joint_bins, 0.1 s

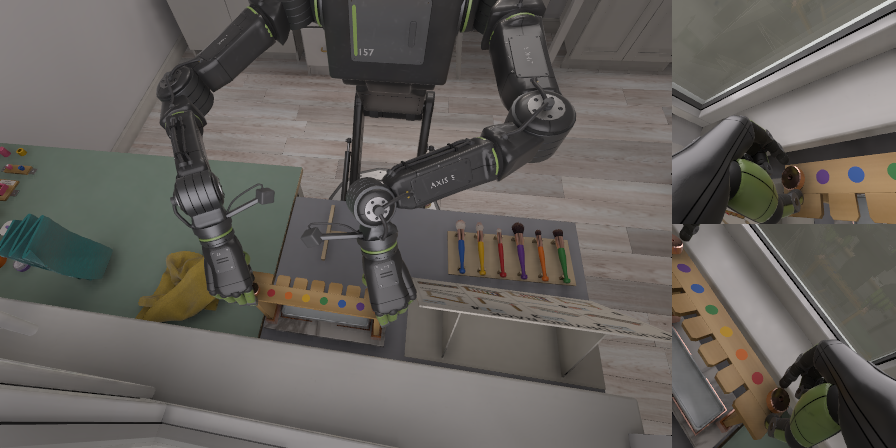R joints 75 38 -70 76 70 -60 10, 636 -192 212, 0 0 -100, 90 44 0, 20, tips 15 23 124, 15 71 125, 6 44 74, -10 40 66, -21 39 60. L joints 88 12 -91 71 51 -85 87, 629 60 217, 0 0 -100, -90 -43 0, 19, tips 15 -23 124, 16 -70 125, 6 -43 74, -10 -40 66, -21 -39 59. Torso joints 432. Base. Camera 819 71 871, -46 -17 -87, -20 98 -8

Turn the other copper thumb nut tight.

128 128 128 128 128 128 128 53 128 128 128 128 128 128 128 128 128 128 128 128 128 128 128 128 128 128 128 128 128 128 51 128 128 128 128 128 128 128 128 128 128 128 128 128 128 128 128 128 128 128
